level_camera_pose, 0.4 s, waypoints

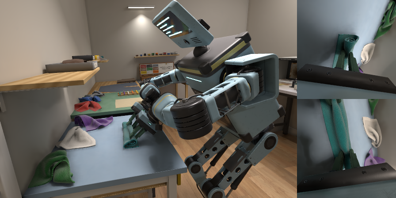R -119 373 885, -66 67 -35, -67 -73 -14, 20. L -90 372 744, -73 69 -4, -68 -72 -13, 12. Base. Camera 1162, -1 25 97, 100 5 0
R470593471434567465433427486020 L477593436427569496432428487012 B500500500

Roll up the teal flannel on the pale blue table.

R470592471434567465433427486025 L478592436427568496433427487022
